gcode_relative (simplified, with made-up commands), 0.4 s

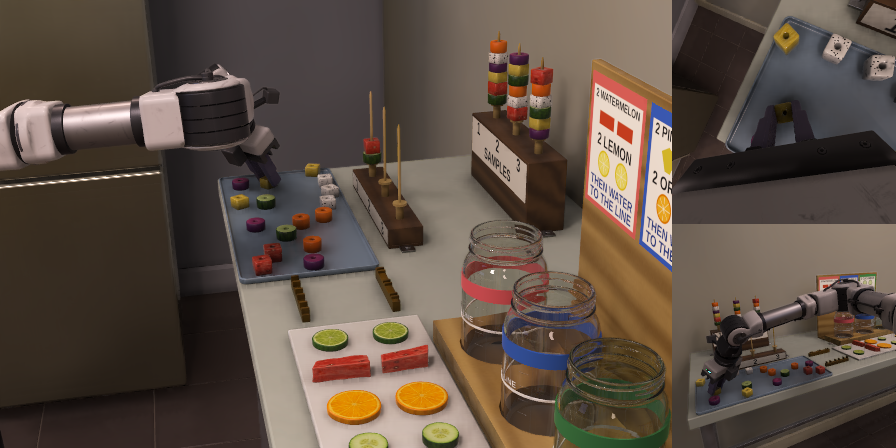R 608 428 24, 32 40 -86, 78 -63 0, 22. Base. Camera 839 -1265 643, -6 92 -39, 100 5 -4

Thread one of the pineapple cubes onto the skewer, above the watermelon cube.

G91 G1 X2.5 Y0.1 Z27.4 A0.1 B0.0 C-2.5 S17.7
